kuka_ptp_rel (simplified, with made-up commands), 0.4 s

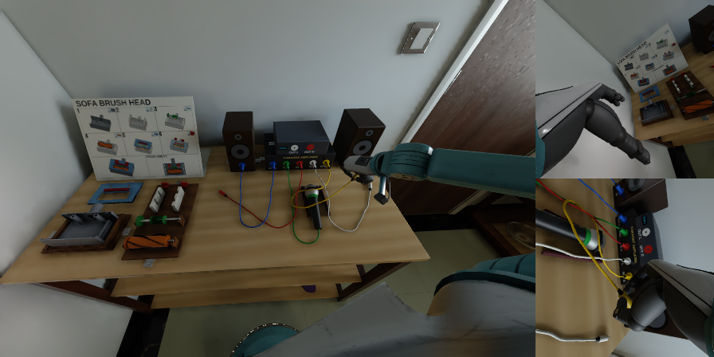R joints 110 98 -122 128 35 -48 26, 424 -463 93, 12 -42 -90, 95 30 -1, 3, tips 18 34 106, 18 58 109, 6 45 63. L joints 101 73 -39 114 88 -109 36, 418 379 418, 0 0 -100, -100 0 0, 96, tips 15 12 123, 21 -106 124, 4 -106 125. Torso joints 258. Base. Head -23 47. Camera 161 -31 532, 63 -27 -73, -39 -92 0

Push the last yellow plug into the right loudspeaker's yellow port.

R: PTP_REL {A1 -12.44, A2 1.36, A3 11.41, A4 -14.51, A5 40.19, A6 19.55, A7 -54.38}
R: GRIP(0.0)
L: PTP_REL {A1 -1.15, A2 0.01, A3 0.91, A4 0.26, A5 -0.21, A6 0.03, A7 0.01}
SET_torso({t1 1.8})
